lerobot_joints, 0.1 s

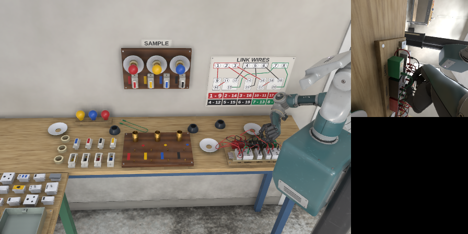R joints 48 75 -75 87 -36 85 -6, 383 -269 920, 31 78 -55, -93 37 0, 0, tips 17 38 107, 19 54 109, 6 45 62, -10 43 56, -22 41 51. Torso joints 755. Base. Camera -172 774 1916, 59 -52 -63, -64 -77 3
{"j1.pos": 47.5, "j2.pos": 75.4, "j3.pos": -75.2, "j4.pos": 86.7, "j5.pos": -36.0, "j6.pos": 85.2, "j7.pos": -6.1, "grip.pos": 0, "thumb_x.pos": 17.3, "thumb_y.pos": 38.3, "thumb_z.pos": 106.7, "index_x.pos": 19.1, "index_y.pos": 53.9, "index_z.pos": 108.8, "middle_x.pos": 6.2, "middle_y.pos": 45.0, "middle_z.pos": 62.2, "ring_x.pos": -10.1, "ring_y.pos": 43.3, "ring_z.pos": 55.9, "little_x.pos": -21.9, "little_y.pos": 41.5, "little_z.pos": 51.4, "t1.pos": 755.1, "forward.pos": 0.0, "left.pos": 0.0, "turn_left.pos": 0.0}

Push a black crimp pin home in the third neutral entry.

{"j1.pos": 45.1, "j2.pos": 74.9, "j3.pos": -74.6, "j4.pos": 83.8, "j5.pos": -31.5, "j6.pos": 87.3, "j7.pos": -13.3, "grip.pos": 0, "thumb_x.pos": 21.9, "thumb_y.pos": 64.0, "thumb_z.pos": 85.2, "index_x.pos": 25.0, "index_y.pos": 28.5, "index_z.pos": 86.1, "middle_x.pos": 6.2, "middle_y.pos": 45.0, "middle_z.pos": 62.2, "ring_x.pos": -10.2, "ring_y.pos": 43.6, "ring_z.pos": 55.6, "little_x.pos": -21.2, "little_y.pos": 40.7, "little_z.pos": 51.6, "t1.pos": 755.1, "forward.pos": 0.2, "left.pos": 0.1, "turn_left.pos": 0.0}
